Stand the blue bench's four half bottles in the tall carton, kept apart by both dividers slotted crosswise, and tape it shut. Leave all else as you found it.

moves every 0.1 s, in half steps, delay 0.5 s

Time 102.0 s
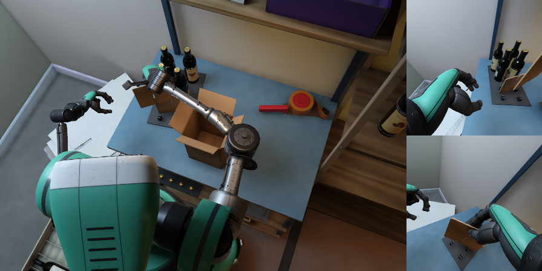C566 R427777421478598500474494597000t516540624i526552625m508553625r490542556l478542551e511737344 L380804417556583506512500401031t515476624i524431626m506430625r490460566l479461560e355794310

R501464437500462500500e522498489
R500464436500462500500e517506490 L504500502i500501500
R500466436498462501500 L521506512t500499500m501501500
R499466441498464501500 L542514523
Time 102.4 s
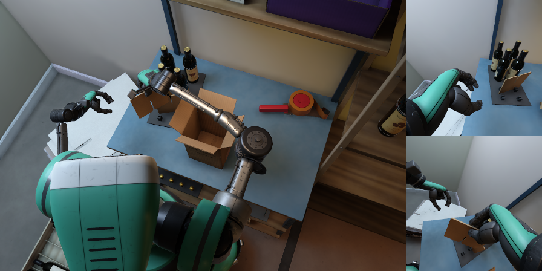C566 R427768408479598495449493586000t516540624i526552625m508553625r490542556l478542551e518735341 L380804417556583506512500401031t515476624i524431626m506430625r490460566l479461560e354794310

R499472456498472501500t505527487m498488493 L566522538m500501500
R500482470499482498500 L583528551
R501492484499490498500 L592530556
R501496494 L593530555
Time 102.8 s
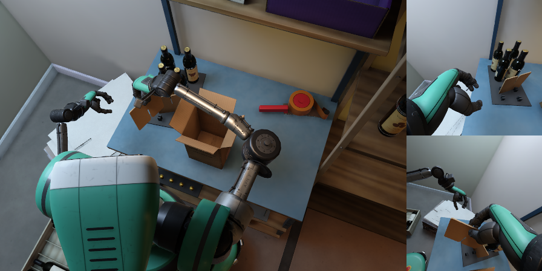C566 R427760395481598490427493568000t516540624i526552625m508553625r490542556l478542551e523735338 L380804417556583506512500401031t515476624i524431626m506430625r490460566l479461560e355794310

L592528554e557510550
L587526550
L570522540
L547514527
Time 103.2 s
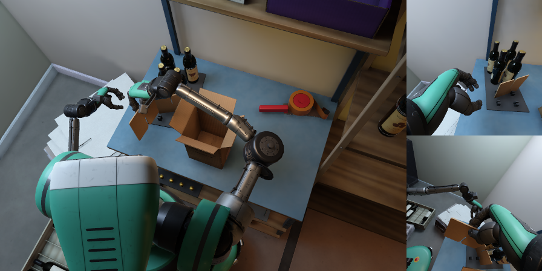C566 R427754385483598486415493552000t516540624i526552625m509553625r490542556l478542551e524735338 L392808424556583506511499401029t515475624i524432626m506431625r490460566l479461560e359795317

L522506513
L506502505
L500500500
hold
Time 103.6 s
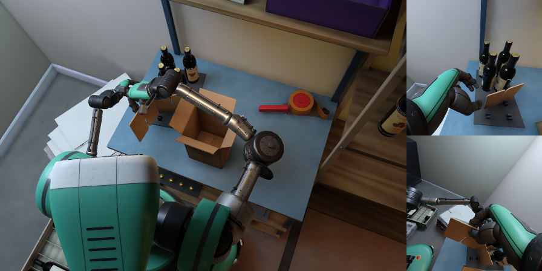C566 R428754384484598486414493551000t517540624i526552625m509553625r490542556l478542551e524735338 L411814436556583506511499401029t515475624i524432626m506431625r490460566l479461560e370797328

hold
Rm496487492
L502502499t500498500i500502500m500502500
L506516491t500495499i500504499m500503499e488500491
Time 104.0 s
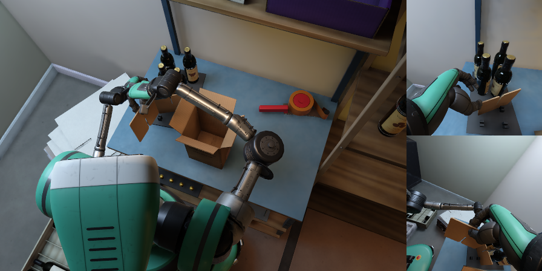C566 R428754384484598486414493551000t517540624i526552625m509553625r490542556l478542551e524735338 L418816440556583506511500401029t515475624i524432626m506431625r490460566l479461560e374797332

L512532483t500499500i500501500m500501500e478500484
L518542481t500495499i499503499m500503499e486502481
L522544486t501489497i499506498m500505498r500500497l500500498
L522540493t500501500i500499500m500499500r500501500l500499500
L522530499t500494499i500503500m500503500r500500499l500500499
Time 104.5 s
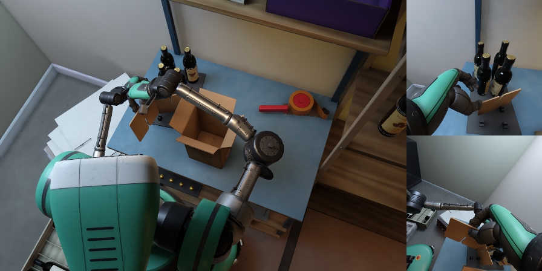C566 R428754384484598485414493551000t517540624i526552625m509553625r490542556l478542551e524735338 L418816440556583506511500401028t515475624i524432626m506432625r490460566l479461560e374797332

L513516500t499505502i501498501m500499501r500500501l500500501
Lt500496500i500502500m500502500
Lt500504501i500498501m500499501r500500501
Lt500503501m500499501
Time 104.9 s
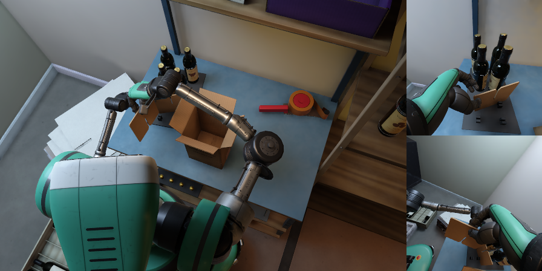C566 R427754384484598486414493551000t517540624i526552625m509553625r490542556l478542551e524735338 L421824436556583506511500401017t516468623i523437624m506436624r490460565l479461559e372798329

Lt500500501i500501501m500501501
Rt505527487 Lt500496500i500505500m500505500
Lt500495500i500506500
Lt500495500i500507500m500506500
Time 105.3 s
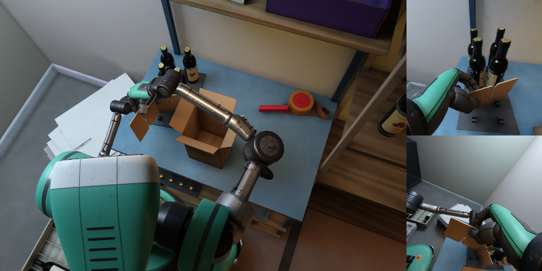C566 R428754384484598485414493551000t517540624i526552625m509553625r490542556l478542551e524735338 L424828436556583506511500401016t515468624i524437625m506437624r490460565l479461559e373798328

Li500506500m500505500
Lt500496500i500507499m500505500
Lt500496500i500506499m500505500
Lt500495500m500505500
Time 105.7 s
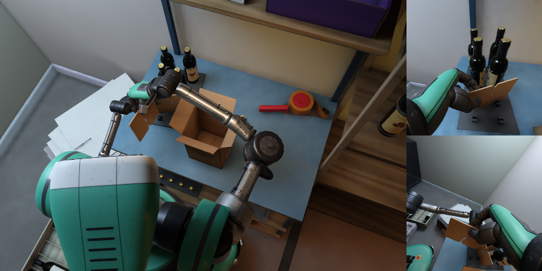C566 R427754384484598486414493551000t517540624i526552625m509553625r490542556l478542551e524735338 L424828436556583506511500401015t515468624i524438626m506438626r490460566l479461559e373798328

Lt501490496i499504498m500504497r500500499l500500499
Lt502480491i497509496m499508494r500500497l501500497
Lt503472486i496513494m499512492
Lt503474488r500500497l501499497
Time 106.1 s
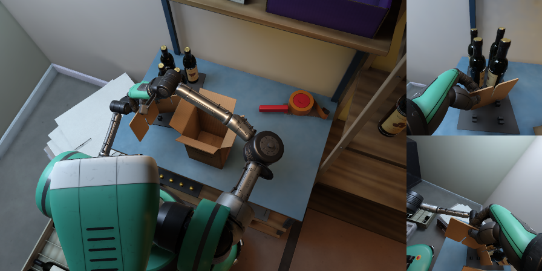C566 R427754384484598486414493551000t517540624i526552625m509553625r490542556l478542551e524735338 L424828436556583506511500401002t515463624i524446626m506445625r490460566l479461559e373798328

Li497514494r500500497l501500498
L500500500l500500498
Lr500500497l500500498
L500496500
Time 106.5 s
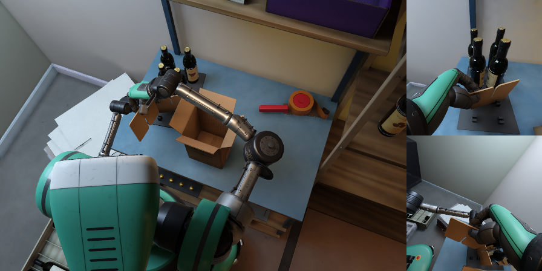C566 R428754384484598486414493551000t517540624i526552625m509553625r490542556l478542551e524735338 L424828436556583506511500401000t515461624i524448625m506447625r490460565l479461558e373798328

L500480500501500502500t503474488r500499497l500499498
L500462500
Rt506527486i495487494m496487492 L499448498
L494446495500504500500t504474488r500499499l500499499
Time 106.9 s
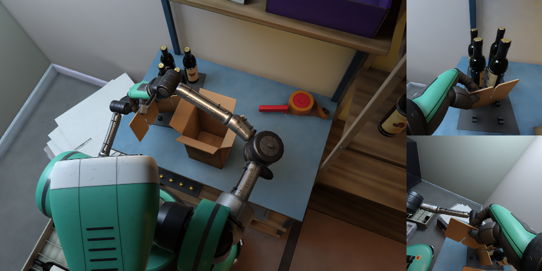C566 R428754384484598486414493551000t517540624i526552625m509553625r490542556l478542551e524735338 L424828436556583506511500401000t515460624i523448625m508447624r490460561l479461555e373798328

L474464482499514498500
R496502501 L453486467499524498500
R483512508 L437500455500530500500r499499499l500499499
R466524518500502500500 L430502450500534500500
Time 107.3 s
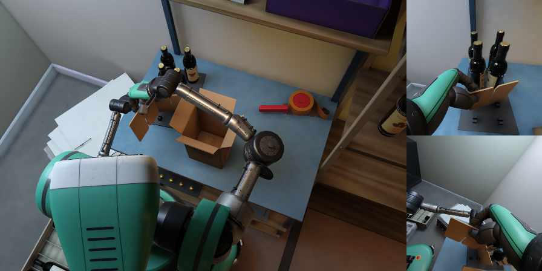C566 R428754384484598485414493551000t517540624i526552625m509553625r490542556l478542551e524735338 L424824436555583507511501401000t515460624i523448625m508447624r490459558l479460553e373798329

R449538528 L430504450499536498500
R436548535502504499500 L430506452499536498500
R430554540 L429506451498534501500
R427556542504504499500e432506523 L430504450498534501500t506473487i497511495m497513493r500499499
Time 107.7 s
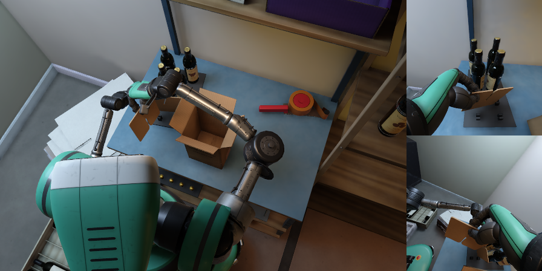C566 R428754384483598486414493551000t517541624i526553625m509553624r490542556l478542551e524735338 L419817433556583502503500400000t515460624i523448625m508447624r490459557l478459552e367797328

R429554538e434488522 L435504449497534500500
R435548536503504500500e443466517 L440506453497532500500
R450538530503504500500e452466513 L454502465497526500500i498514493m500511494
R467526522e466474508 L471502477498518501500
